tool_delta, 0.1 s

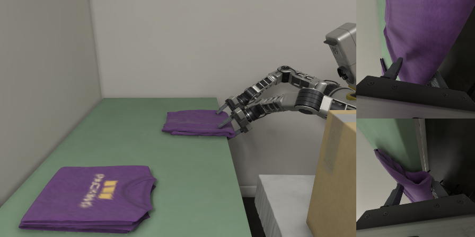R 223 567 1379, -78 52 -36, 57 82 -4, 65. L 212 568 1205, -82 56 -9, 56 83 -4, 65. Base. Camera 1371, -1 38 92, 100 2 0

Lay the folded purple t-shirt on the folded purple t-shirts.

R499500497500500500490 L500500497500500500491 B500500500
